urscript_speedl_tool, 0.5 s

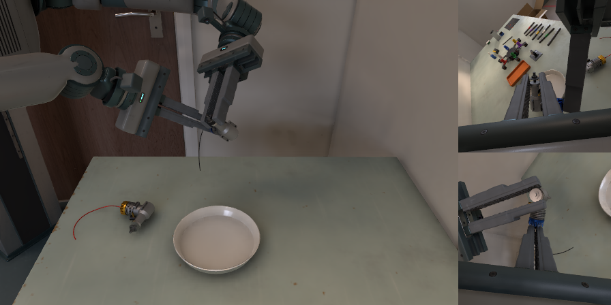R -45 365 637, 78 55 31, -34 78 -52, 3. L -29 321 581, -21 44 -87, -77 47 43, 17. Camera 516, 0 56 83, 100 0 0

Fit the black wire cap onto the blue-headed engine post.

speedl(in_tool([-0.001, -0.002, -0.001, 0.00, -0.01, 0.02]), a=5) # right
rq_move(210) # right
speedl(in_tool([0.000, 0.000, 0.000, 0.00, 0.00, 0.00]), a=5) # left
rq_move(254) # left
